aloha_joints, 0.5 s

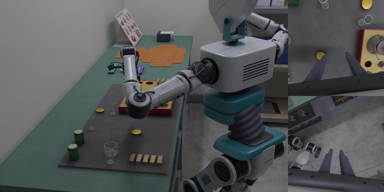R joints 98 70 -73 104 -81 113 22, 405 -377 183, 0 0 -100, 25 -97 0, 24. L joints 139 101 -116 128 -83 112 -95, 280 424 115, 1 -2 -100, 82 -57 2, 66. Torso joints 270. Base. Camera -924 1153 802, 76 -50 -41, -56 -82 -3
[2.419, 1.771, -2.023, 2.229, -1.442, 1.947, -1.653, 0.52, 1.715, 1.216, -1.269, 1.816, -1.406, 1.980, 0.387, 0.18, 0.270, 0.000, 0.000, 0.000]

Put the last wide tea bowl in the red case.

[1.987, 2.024, -1.587, 2.119, -1.535, 1.966, -1.696, 0.52, 1.716, 1.216, -1.268, 1.816, -1.407, 1.982, 0.388, 0.18, 0.270, 0.000, 0.000, 0.000]
